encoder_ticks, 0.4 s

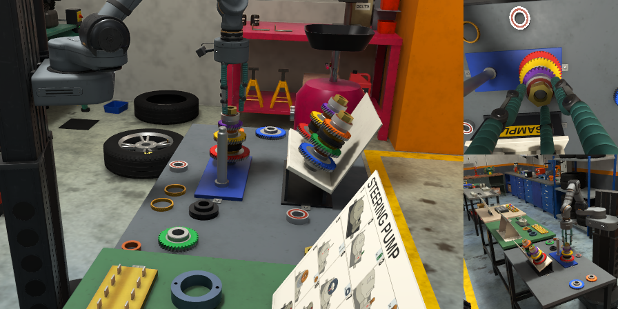R joints 55 -73 32 108 -12 47 -16, 492 -21 154, 0 0 -100, -36 93 0, 49. Torso joints 821. Base. Camera 216 -1430 583, 18 91 -38, 98 -19 2
2679,1219,2410,3274,1912,2580,1866,49,821,0,0,2048

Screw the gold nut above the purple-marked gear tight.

2661,1234,2406,3282,1903,2580,1316,49,821,0,0,2048
